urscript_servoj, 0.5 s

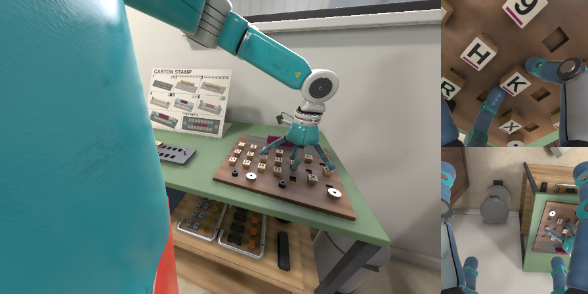R joints 99 38 -52 83 101 -115 -19, 450 -108 410, -1 0 -100, 0 100 0, 126, tips 0 -73 123, 72 0 123, 0 72 123, -72 0 123. L joints 74 53 -93 87 -92 63 87, 492 279 32, 0 0 -100, 79 61 0, 33, tips 0 23 123, 96 0 108, 0 -23 123, -94 0 110. Torso joints 475. Base. Head 60 30. Camera 122 78 293, 43 75 -50, 87 -50 0
servoj([1.7202, 0.6627, -0.9040, 1.4561, 1.7709, -2.0119, -0.3300]) # right
rq_move(0) # right
set_thumb([0.000, -0.073, 0.123]) # right
set_index([0.072, 0.000, 0.123]) # right
set_middle([0.000, 0.072, 0.123]) # right
set_ring([-0.072, 0.000, 0.123]) # right
servoj([1.2868, 0.9315, -1.6151, 1.5217, -1.6081, 1.1055, 1.5215]) # left
rq_move(187) # left
set_thumb([0.000, 0.023, 0.123]) # left
set_index([0.096, 0.000, 0.108]) # left
set_middle([0.000, -0.023, 0.123]) # left
set_ring([-0.094, 0.000, 0.110]) # left
set_torso([0.475])
set_base([0.000, 0.000, 0.0000])
set_head([1.0457, 0.5237])

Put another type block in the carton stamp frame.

servoj([1.2871, 0.9321, -1.6149, 1.5227, -1.6085, 1.1055, 1.5219]) # left
rq_move(215) # left
set_thumb([0.000, 0.016, 0.123]) # left
set_index([0.098, 0.000, 0.106]) # left
set_middle([0.000, -0.017, 0.123]) # left
set_ring([-0.097, 0.000, 0.107]) # left
set_base([0.000, 0.000, 0.0002])
